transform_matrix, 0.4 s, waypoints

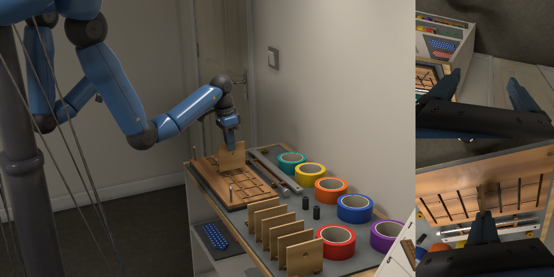R 533 -206 140, 10 -2 -99, 23 97 0, 5. L 376 248 177, 33 -8 -94, 23 97 0, 94. Base. Camera -375 -1544 814, 48 79 -37, 84 -54 -7
right matrix: -0.968 0.233 0.098 0.533 0.231 0.973 -0.025 -0.206 -0.101 -0.001 -0.995 0.140; gripper: 0.005
left matrix: -0.914 0.230 0.333 0.376 0.216 0.973 -0.079 0.248 -0.342 0.000 -0.940 0.177; gripper: 0.094
base: 0.000 0.000 0.000

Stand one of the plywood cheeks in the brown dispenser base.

right matrix: -0.968 0.231 0.100 0.558 0.230 0.973 -0.019 -0.109 -0.102 0.005 -0.995 0.141; gripper: 0.000
left matrix: -0.914 0.230 0.333 0.376 0.216 0.973 -0.079 0.248 -0.343 -0.001 -0.939 0.177
